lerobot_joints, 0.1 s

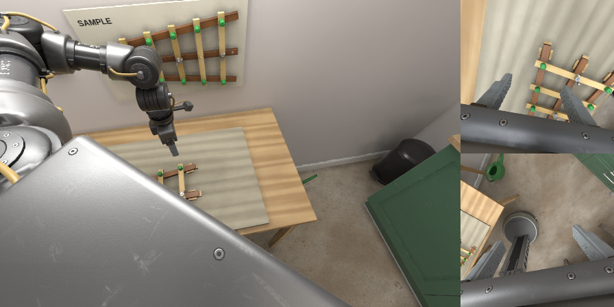R joints -29 140 46 109 -77 40 146, 453 -358 539, 0 0 -100, 0 -100 0, 110. L joints 83 70 -105 123 -73 -14 -79, 361 430 186, 1 0 -100, -64 -77 0, 80. Torso joints 926. Base. Head 32 57. Camera 109 37 769, 46 29 -84, 53 -85 0
{"right_j1.pos": -29.5, "right_j2.pos": 140.0, "right_j3.pos": 45.5, "right_j4.pos": 109.5, "right_j5.pos": -77.1, "right_j6.pos": 40.3, "right_j7.pos": 146.2, "right_grip.pos": 100, "left_j1.pos": 82.5, "left_j2.pos": 70.2, "left_j3.pos": -104.7, "left_j4.pos": 123.1, "left_j5.pos": -72.6, "left_j6.pos": -14.1, "left_j7.pos": -78.7, "left_grip.pos": 73, "t1.pos": 926.2, "forward.pos": 0.0, "left.pos": 0.0, "turn_left.pos": 0.0, "pan.pos": 31.9, "tilt.pos": 57.1}

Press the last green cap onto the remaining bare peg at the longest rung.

{"right_j1.pos": -29.4, "right_j2.pos": 140.1, "right_j3.pos": 45.5, "right_j4.pos": 109.3, "right_j5.pos": -77.2, "right_j6.pos": 40.5, "right_j7.pos": 146.1, "right_grip.pos": 100, "left_j1.pos": 86.1, "left_j2.pos": 70.0, "left_j3.pos": -107.4, "left_j4.pos": 123.3, "left_j5.pos": -72.9, "left_j6.pos": -12.6, "left_j7.pos": -78.2, "left_grip.pos": 73, "t1.pos": 925.0, "forward.pos": 0.0, "left.pos": 0.0, "turn_left.pos": 0.0, "pan.pos": 32.0, "tilt.pos": 57.1}
